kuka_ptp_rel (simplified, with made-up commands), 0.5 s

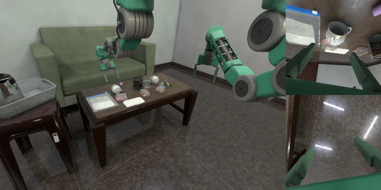R joints -25 -56 96 76 69 -158 94, 319 -84 710, 0 0 -100, 0 -100 0, 104. L joints 49 46 22 12 76 -154 70, 357 589 565, -26 -55 -79, 81 -57 13, 90. Torso joints 24. Base. Camera -590 -24 1041, 82 30 -49, 36 -93 3

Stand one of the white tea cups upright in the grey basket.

L: PTP_REL {A1 -0.93, A2 -3.20, A3 -5.14, A4 5.73, A5 -4.61, A6 5.79, A7 -4.29}
